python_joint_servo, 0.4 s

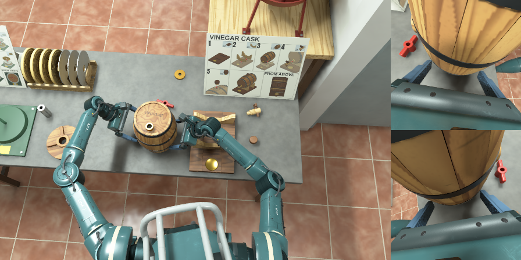R joints 59 11 -60 75 -104 64 -32, 532 96 89, 10 68 -73, 99 -14 0, 110. L joints 77 43 -87 51 -49 84 -98, 557 259 89, -11 -69 -71, -99 16 0, 110. Torso joints 418. Base. Camera 66 -12 1377, 35 2 -93, 5 -100 0
right.servo_j([1.029, 0.187, -1.055, 1.308, -1.815, 1.112, -0.563])
right.gripper.move(0.110)
left.servo_j([1.348, 0.745, -1.511, 0.883, -0.859, 1.459, -1.712])
left.gripper.move(0.110)
torso.move(0.418)
base.move(0.000, 0.000, 0.000)

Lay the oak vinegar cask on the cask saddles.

right.servo_j([1.054, 0.168, -1.048, 1.315, -1.810, 1.111, -0.538])
left.servo_j([1.372, 0.760, -1.501, 0.949, -0.848, 1.458, -1.664])
